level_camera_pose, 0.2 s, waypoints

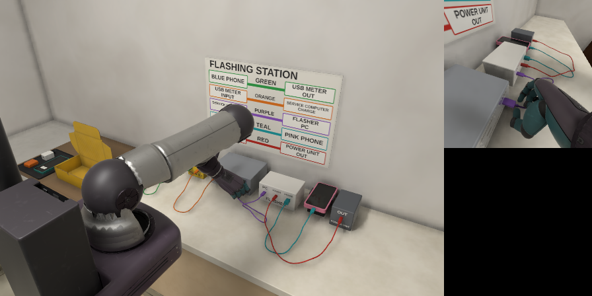R 52 758 1057, 20 88 43, 84 7 -54, 6, tips 17 32 107, 18 62 108, 6 43 74, -10 40 65, -22 40 58. Base. Camera 1723, -1 47 88, 100 2 0
R513689514520588543584507446006t500500500i500500500m500500500r500500500l500500500 B500500500

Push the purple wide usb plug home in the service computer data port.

R513689514520588543584507446004t500501500i500499500m500501500l501499502
